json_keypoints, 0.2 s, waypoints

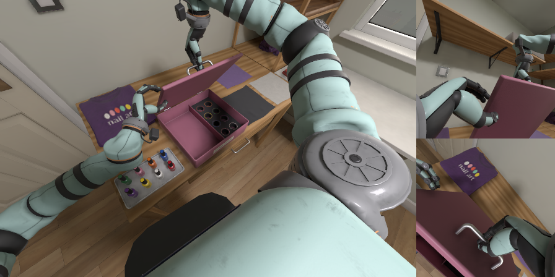R 510 -269 318, -57 -8 -82, 81 12 -57, 0, tips 13 38 103, 18 43 106, 3 38 102. L 478 -111 282, 35 -88 -31, -81 -12 -57, 30, tips 13 -20 104, 18 -61 105, 4 -64 105. Base. Head -32 52. Camera 115 -41 590, 43 -32 -84, -52 -85 6
{"right": {"points": [577.8, -259.3, 416.0, 501.6, -270.6, 323.4, 517.8, -268.2, 312.0], "thumb": [12.7, 37.7, 103.3], "index": [18.1, 42.8, 105.6], "middle": [2.7, 37.7, 101.9]}, "left": {"points": [435.5, -5.3, 319.2, 457.4, -114.5, 268.2, 497.9, -108.3, 296.7], "thumb": [12.9, -19.8, 103.9], "index": [17.6, -60.8, 104.8], "middle": [3.7, -63.7, 105.1]}, "base": [0.0, 0.0, 0.000], "head": [-0.555, 0.910]}

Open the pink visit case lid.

{"right": {"points": [576.7, -260.3, 417.8, 500.9, -271.3, 324.8, 517.2, -268.9, 313.4], "thumb": [17.6, 58.7, 93.0], "index": [15.2, 18.5, 92.6], "middle": [3.6, 34.7, 100.1]}, "left": {"points": [438.2, -17.7, 319.3, 458.7, -126.8, 266.8, 501.6, -120.4, 296.5], "thumb": [12.9, -15.8, 103.9], "index": [17.6, -62.8, 104.7], "middle": [3.7, -63.3, 104.8]}}
